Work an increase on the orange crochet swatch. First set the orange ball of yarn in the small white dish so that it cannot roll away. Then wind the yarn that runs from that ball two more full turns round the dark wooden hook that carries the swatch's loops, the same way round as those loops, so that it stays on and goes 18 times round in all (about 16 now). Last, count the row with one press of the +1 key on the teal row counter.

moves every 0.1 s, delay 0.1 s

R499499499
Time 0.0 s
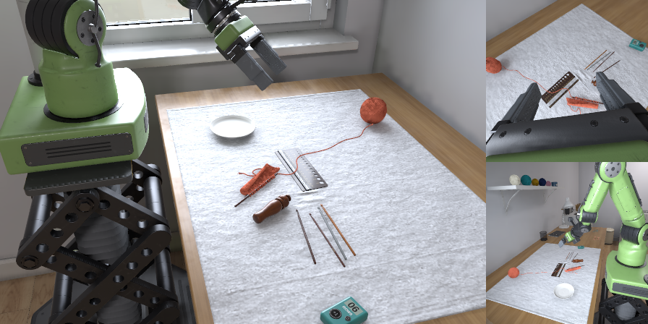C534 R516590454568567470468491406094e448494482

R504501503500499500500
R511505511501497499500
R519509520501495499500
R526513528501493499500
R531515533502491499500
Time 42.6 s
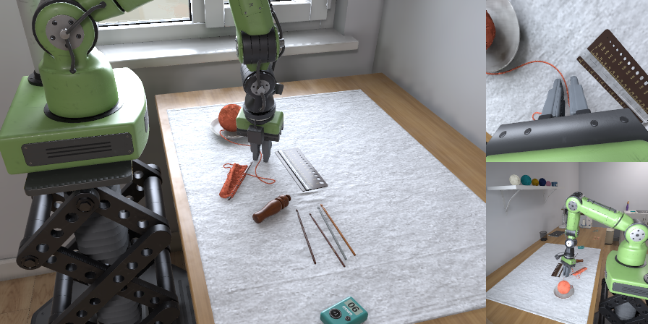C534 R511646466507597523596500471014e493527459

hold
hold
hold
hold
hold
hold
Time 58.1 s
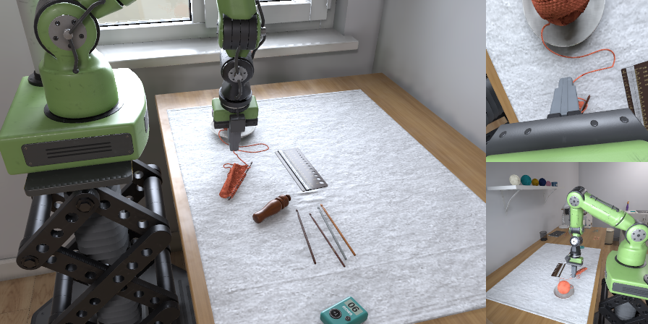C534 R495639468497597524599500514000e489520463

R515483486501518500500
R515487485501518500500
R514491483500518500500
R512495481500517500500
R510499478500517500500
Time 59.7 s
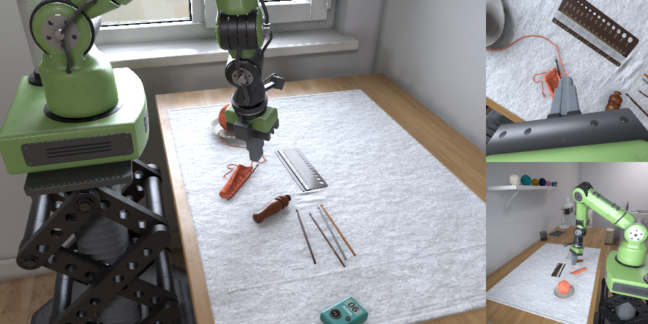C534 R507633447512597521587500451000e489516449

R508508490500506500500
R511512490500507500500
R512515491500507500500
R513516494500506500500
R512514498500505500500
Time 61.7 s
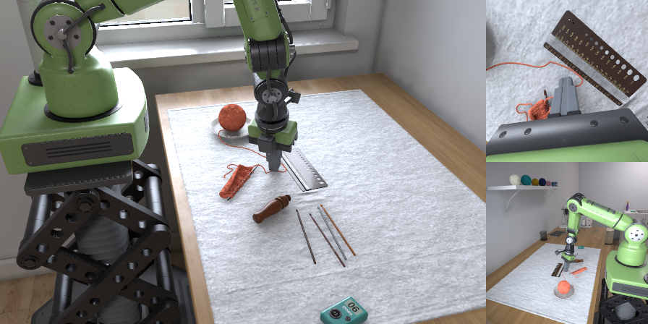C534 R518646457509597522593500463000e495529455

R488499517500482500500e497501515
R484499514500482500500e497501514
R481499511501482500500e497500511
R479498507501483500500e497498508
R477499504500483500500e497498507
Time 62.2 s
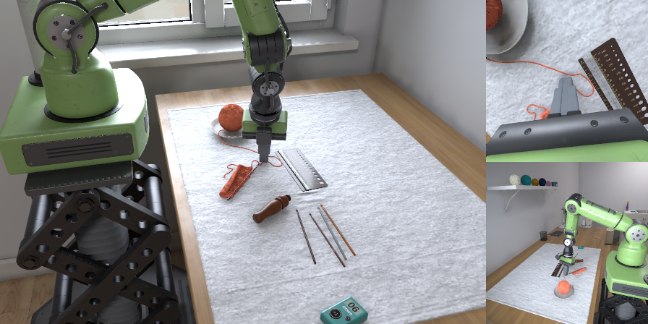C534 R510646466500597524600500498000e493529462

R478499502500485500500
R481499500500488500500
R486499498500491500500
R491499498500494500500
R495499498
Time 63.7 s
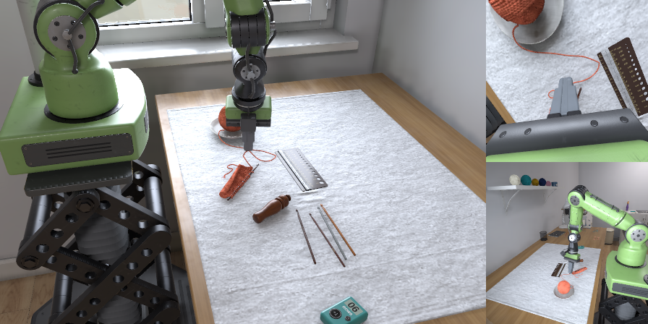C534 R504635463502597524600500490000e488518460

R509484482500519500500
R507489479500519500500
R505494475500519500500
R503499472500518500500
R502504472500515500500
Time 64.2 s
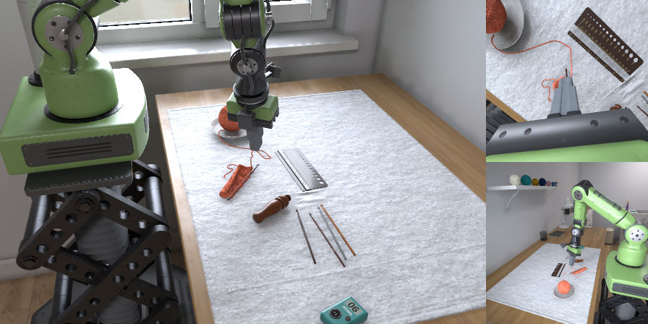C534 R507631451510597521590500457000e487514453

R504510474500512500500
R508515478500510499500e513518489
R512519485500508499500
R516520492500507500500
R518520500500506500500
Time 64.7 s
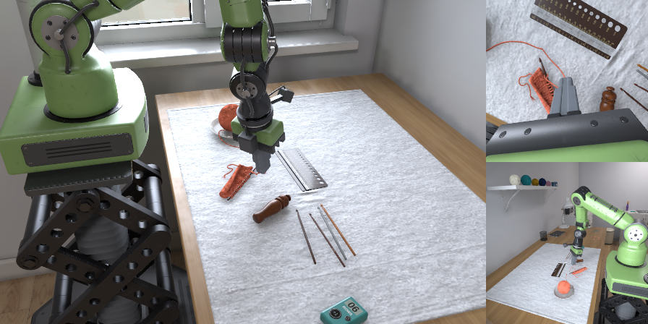C534 R512638442514597519581500442000e492521447

R518518506500504500500
R514512512
R508506515
R504501514500499499500
R502500509500498499500
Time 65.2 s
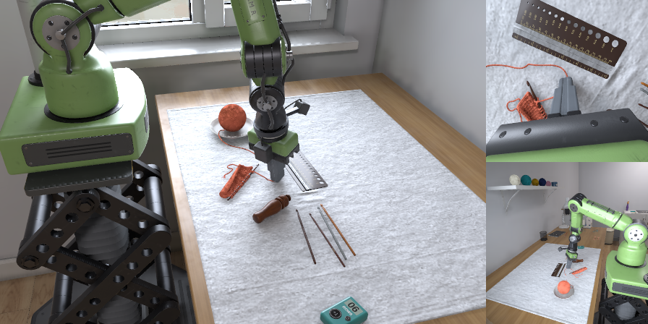C534 R519646447514597519579500438000e496529450

R500499504
hold
hold
hold
R497499503500494500500
R495499507500488500500
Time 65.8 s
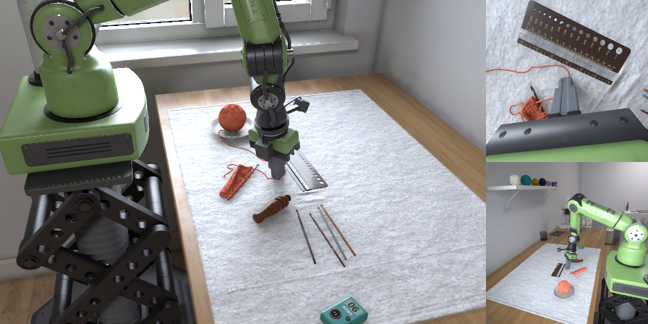C534 R519646448515597519580500440000e496529452

R493499509500484500500
R492499511500482500500
R492499511500481500500
R492499511500481500500
R493499511500481500500e500503509
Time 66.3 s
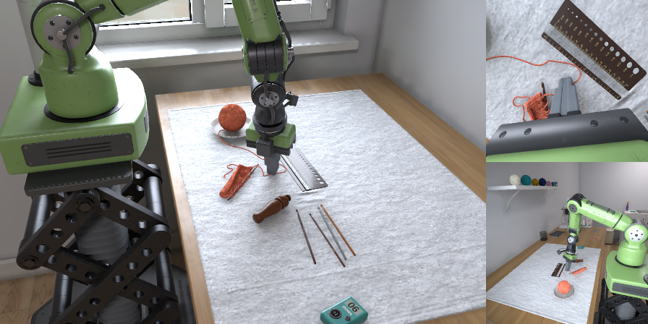C534 R516646453509597522594500465000e496529454

R493499511500481500500e499502510
R494499511500480500500e499503509
R494499510501480500500e499502509
R494498509500481500500e499502509
R495498508500481500500
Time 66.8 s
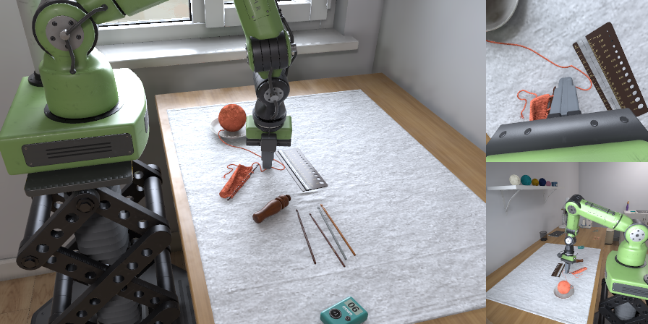C534 R513646460499597524600500504000e495531460

R495499507500481500500
R495499506500481500500
R495499505500481500500
R494499504500480500500
R493499503500481500500
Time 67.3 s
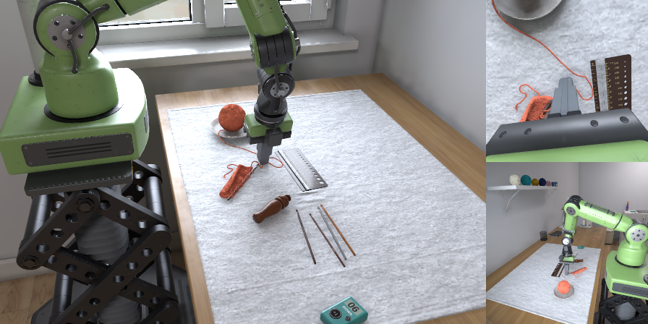C534 R511646463492597522594500535000e495531462

R493499502500482500500
R494499501500485500500
R496499500500489500500
hold
hold
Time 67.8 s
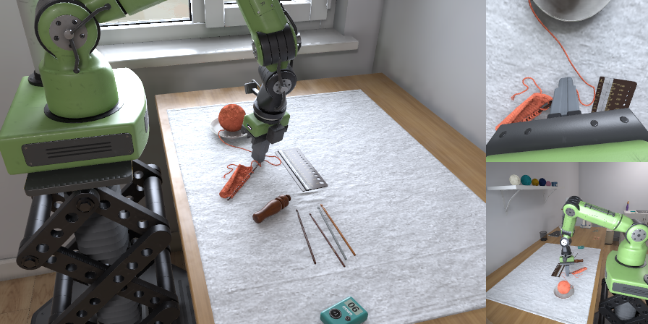C534 R508646465485597519578500562000e494532466

R499499500500500500500
hold
R500499499500501500500
R500499499500506500500
R500499499500512500500
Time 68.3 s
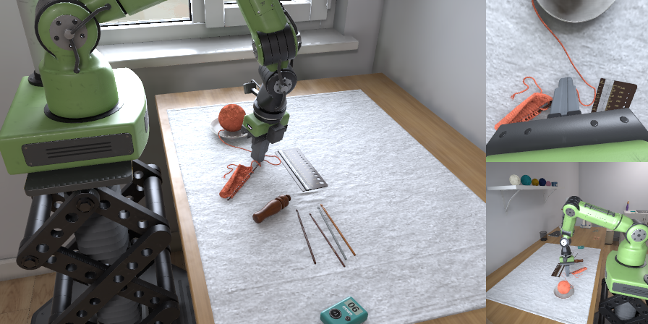C534 R508646465485597519579500561000e494532466

R501499498501516500500
R501499498501517500500e501499496
R500499499500518500500
R501499499500518500500
R501498498500518500500
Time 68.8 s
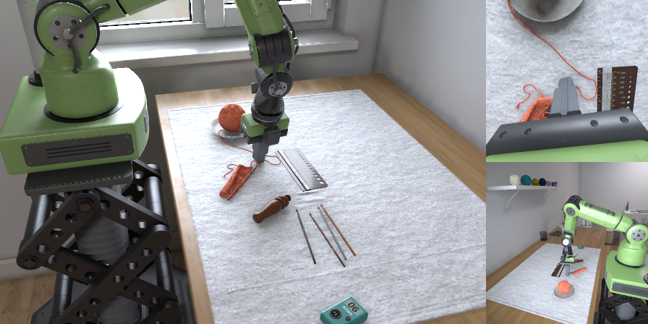C534 R509646464491597523594500535000e494531463

R501498498500518500500
R501499498500519500500
R500499498500517500500
R497499498
R495499498500499499500
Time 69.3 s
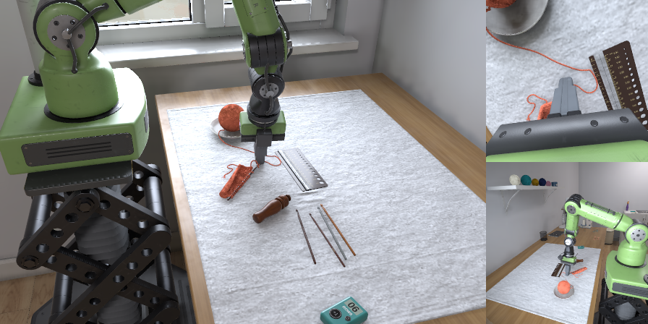C534 R509646463499597524600500504000e494529461

R495499499500490499500
R494499499500484500500
R495499498500482500500
R496499498500481500500
R496499498500481500500
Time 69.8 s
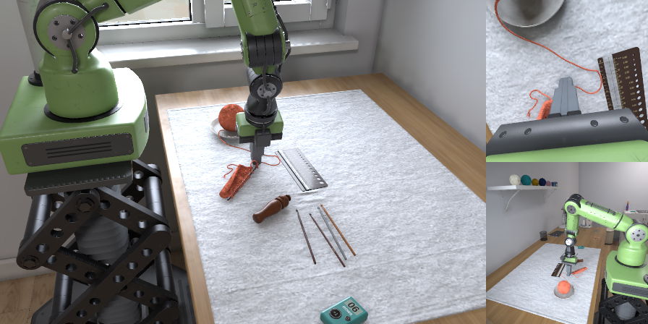C534 R507646463495597523597500523000e494530462

R496499498500482500500e500504506
R496499498500482500500e500504507
R497499498500482500500e500504505
R496499498500482500500
R495499498500482500500
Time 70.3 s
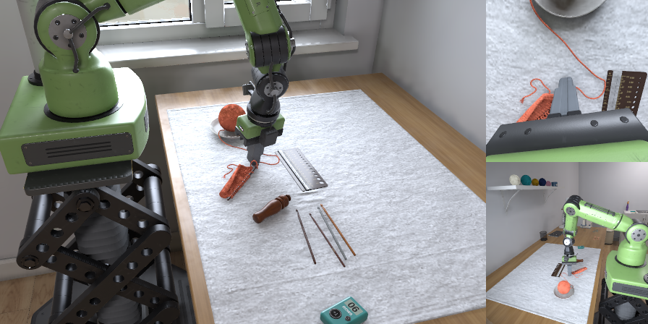C534 R505646462487597520584500554000e494531464

R494499498500485500500
R494499498500489500500
R496499499500494500500
R498499499
hold
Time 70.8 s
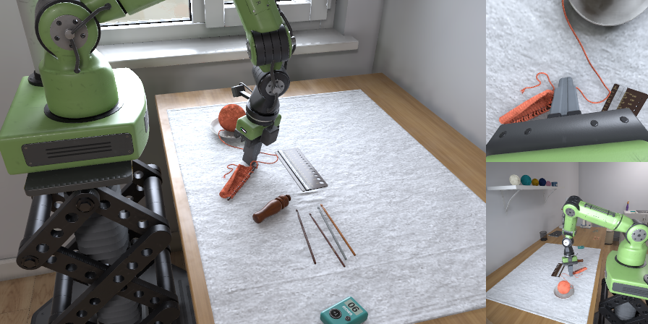C534 R503646462483597517569500573000e493532467

hold
R497499500500504500500
R495498501500509500500
R494497502500514500500
R493495502500516500500
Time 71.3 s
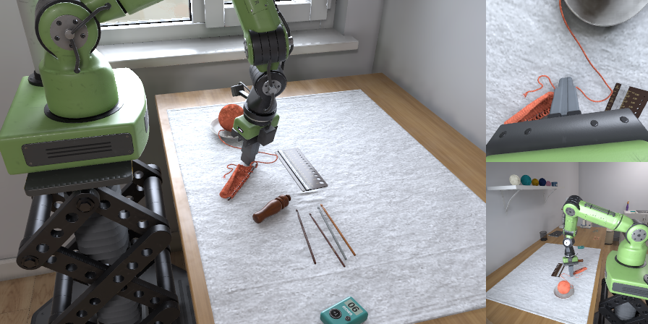C534 R502646462484597518575500567000e493531466

R494492502500517500500
R495489501501517500500
R497487498501517500500
R499485494500517500500e495487495
R500486490500516500500e496489494
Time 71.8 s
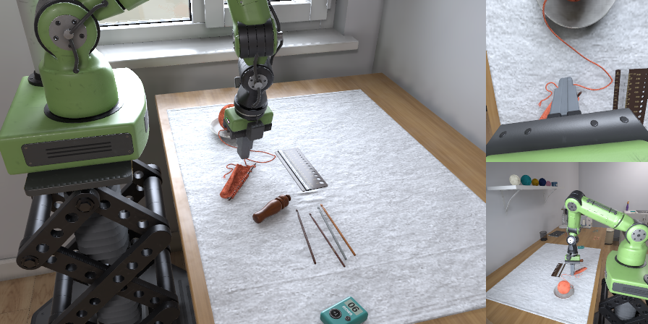C534 R500640462491597522593500537000e491524463

R499489488500515500500
R499493486500514500500
R499496486500512500500
R499498489500509500500
R499499492500506500500
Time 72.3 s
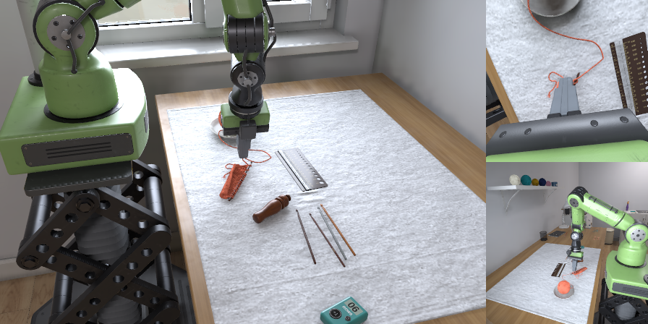C534 R499637456496597524599500516000e491521459

R499499495
R499499498500501500500
hold
hold
R499499504500501500500
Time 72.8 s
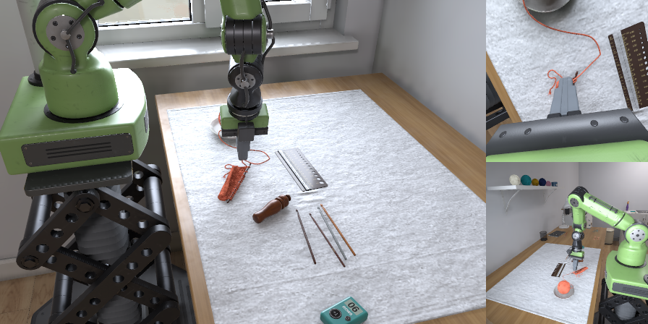C534 R499637455497597524599500512000e491521458

R499499509500502500500
R498502515500502500500
R498505517500502500500
R496509517500500500500
R495512514
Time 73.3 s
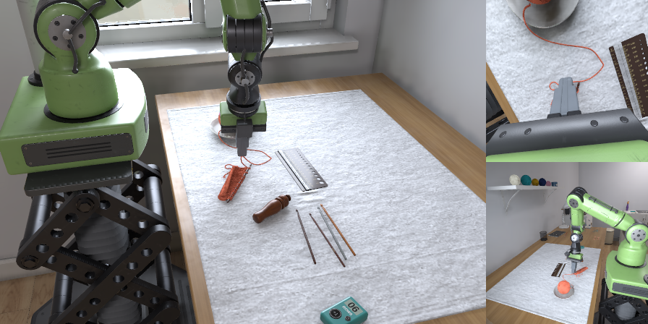C534 R499640462498597524600500509000e490523463

R492512508500497500500
R491511503501495500500
R493508500501496500500
R495504499500498500500
R497501499
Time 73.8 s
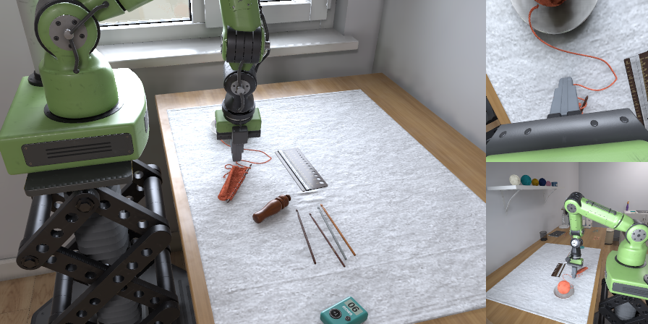C534 R496645465496597524599500514000e492527465

hold
hold
R500499499500500499512
hold
hold
hold
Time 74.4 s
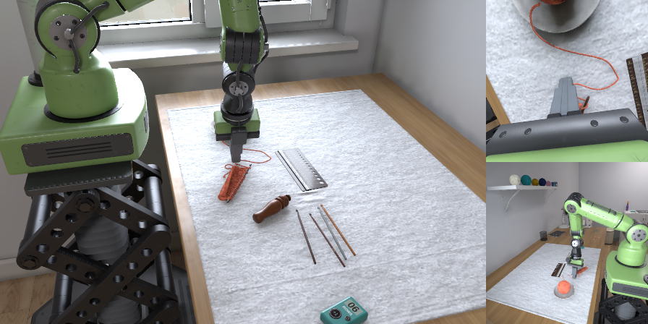C534 R495645464497597524599500515000e492528465

hold
hold
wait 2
R500489499500502500540
R501479498500505500540
R503479491500510500540
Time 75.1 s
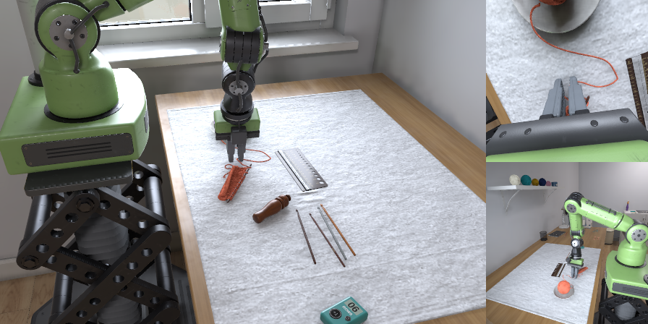C534 R496642464497597524599500513012e490524465

R505485484500514500540
R507490479501517500530
R508492478501518500500e502497485
R508494477500518500500
R507494477500517500500
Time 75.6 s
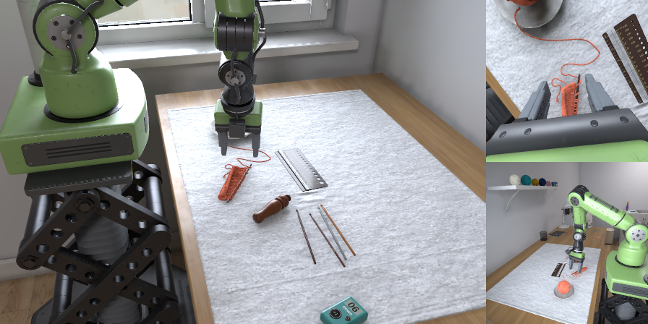C534 R499636457503597524599500488060e490520458

R506494480500515500500
R505495483500513500500
R504497488500509500500
R502498492500506500500
R500498496
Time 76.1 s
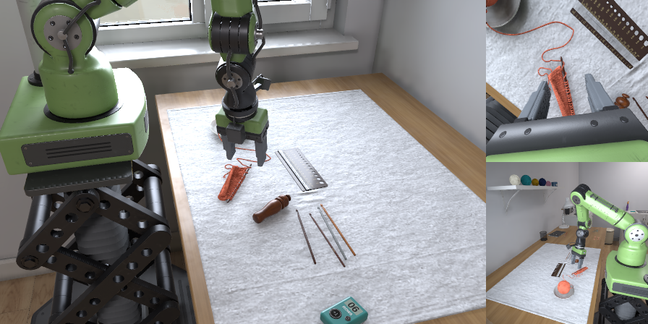C534 R502634447509597523592500462060e490518452

hold
hold
hold
R501488496504502498460
R504478491508506496460
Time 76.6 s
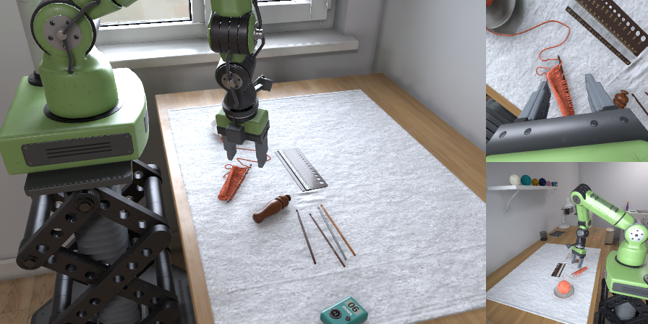C534 R502632446511596524591500459060e489517450

R508476477513512493460
R512482463517517491500
R516490452518521490500
R517496447516522490460
R516498446513523490465e491525438
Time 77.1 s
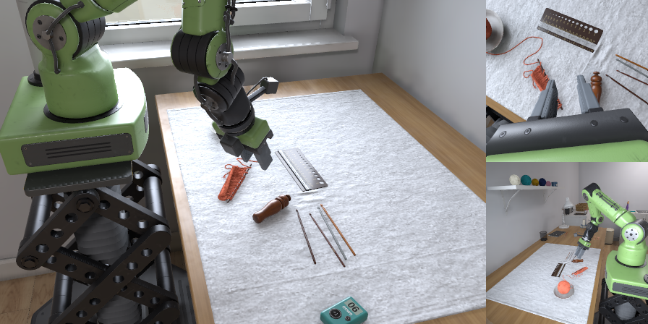C534 R508625429532586540577501436027e487517425

R515498446511523491500
R514499445508523493500
R514499443505523495500
R514498443502522497500
R513498443500522498500
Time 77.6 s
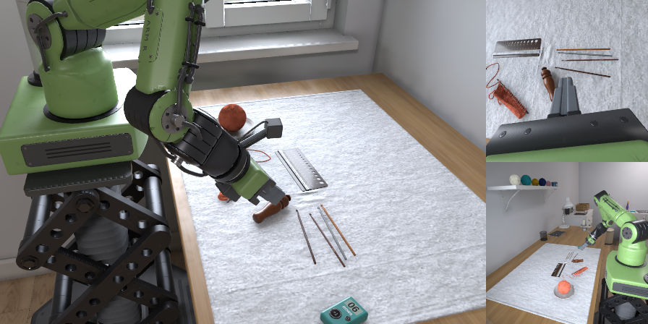C534 R516625399559574533545505411000e480527398

R512498442499521500500e494505490
R512499442498521502500e498506494
R513499442497521503500
R513500443496521503500
R512508453497518503500
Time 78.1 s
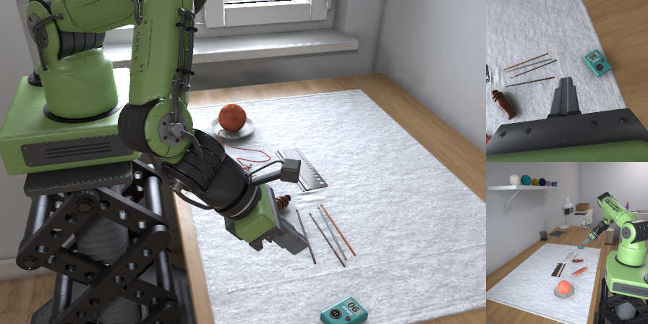C534 R523625368565576508508503400000e476530392

R511515464497515503500
R509516479498510503500
R507512492498505502500
R503506499499502501500
hold
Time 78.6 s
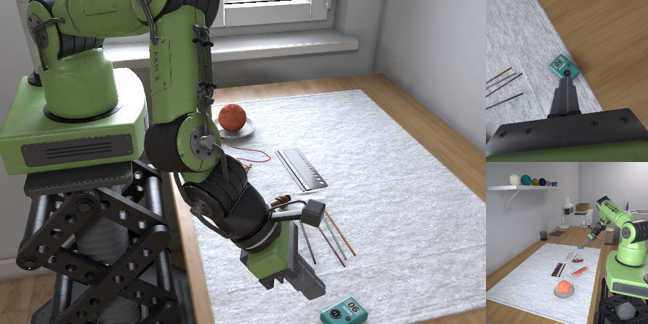C534 R527632354561579494489500401000e478537391

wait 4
R499498501
hold
hold
hold
R507501500
R515503499
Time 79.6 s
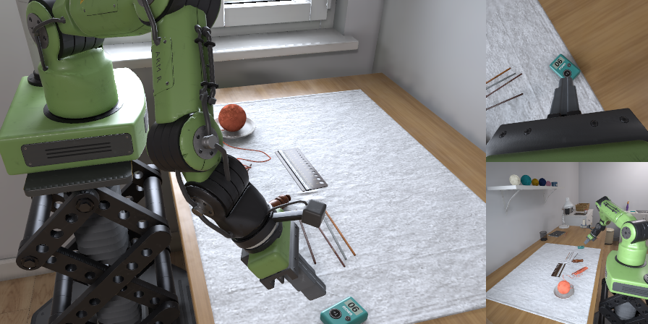C534 R528632355561579493489500401000e479536392

R522507498
R524510497e509520503
R516512498e507518503
R506511500
R500508500
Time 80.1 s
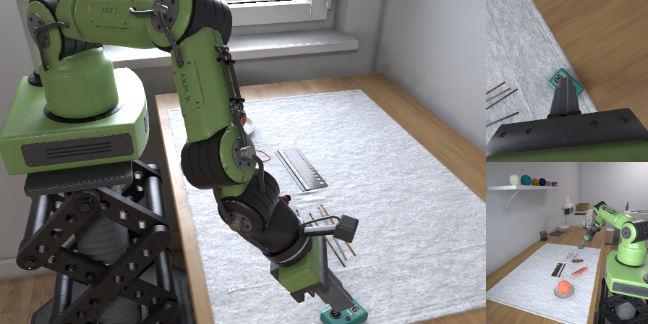C534 R538638353561579494489501401000e482545392

R499505500
R499504501
R499503501
R499501500
hold
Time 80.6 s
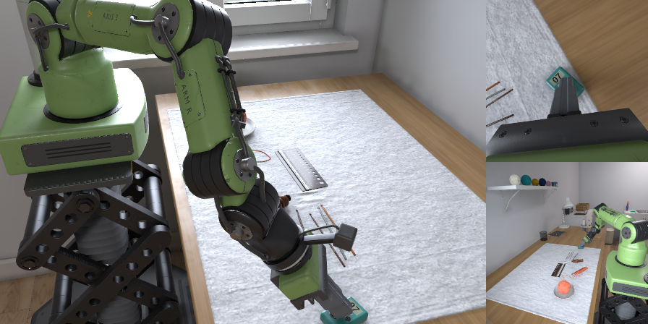C534 R538640353561579493489500401000e482547391

R499501501
hold
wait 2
R498490501
R496479501
R489467501
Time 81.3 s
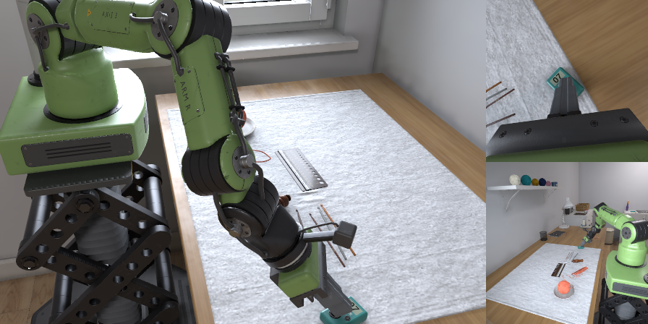C534 R538638353561579493489500401000e482546392

R480462502
R475464503
R475471503
R481480502500500500500
R488487502e497490503
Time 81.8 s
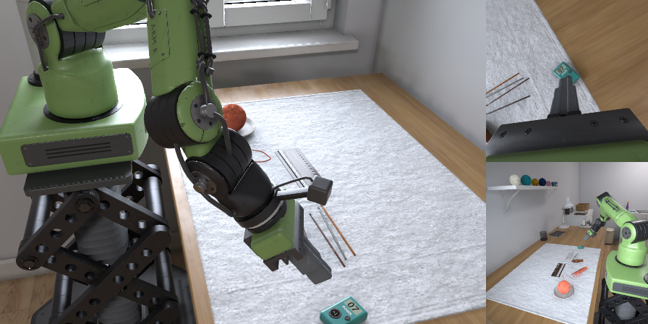C534 R527622354561579493488500401000e477530394

R494494502
hold
hold
hold
hold
R497497508500497500540
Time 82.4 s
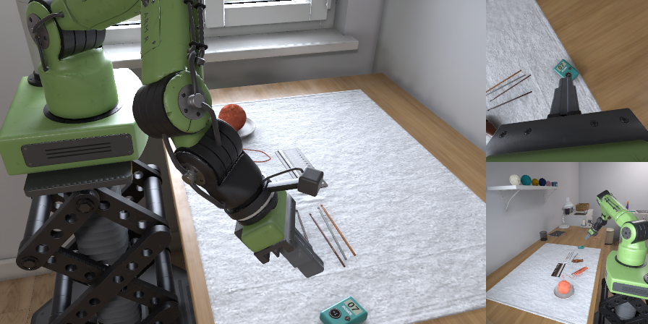C534 R525620355561579493489500401000e477527395

R495495517500493500540
R494493527500490500540
R492492534500487500540
R491492537500485500540
R491492538500484500540
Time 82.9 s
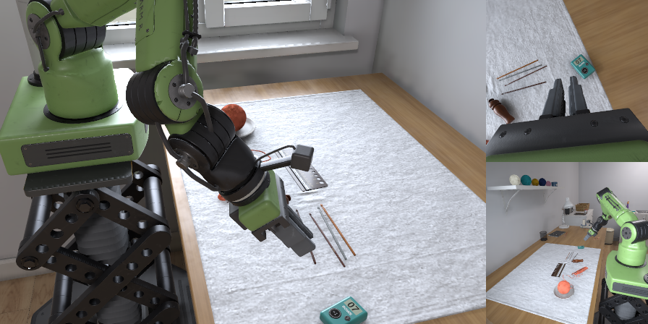C534 R523617367561579503505500400020e476523397

R491491539500485500540e502491510
R490491538500485500540
R492493534501486500538
R493494528501488500500
R494495520500492500500
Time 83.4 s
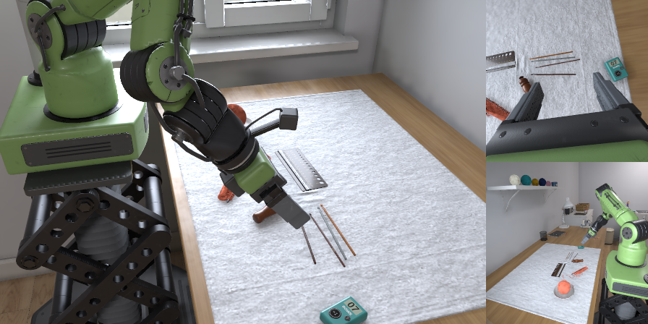C534 R518613387558579520533500406094e476517402

R496497513500495500500
R498498506
R499498502
hold
hold
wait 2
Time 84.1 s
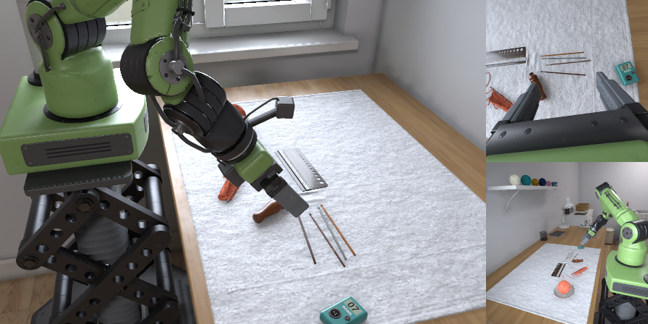C534 R518613391557579523537500407094e476516404

R499499499
hold
hold
hold
hold
hold
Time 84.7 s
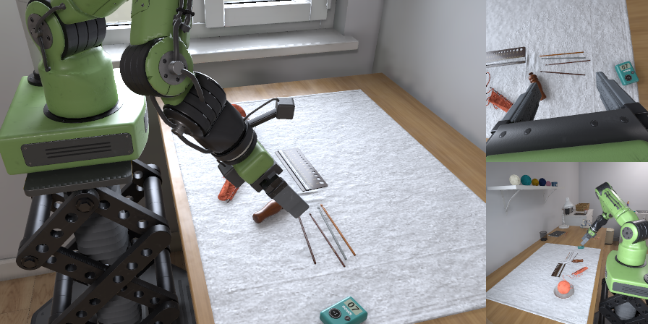C534 R518613390557579523537500407094e476516403

hold
hold
hold
hold
hold
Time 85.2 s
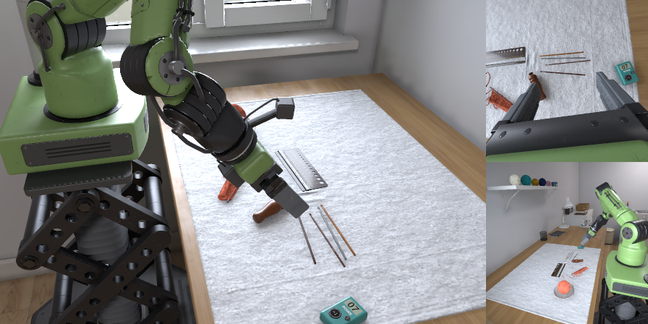C534 R518613390557579523537500407094e476516403

done
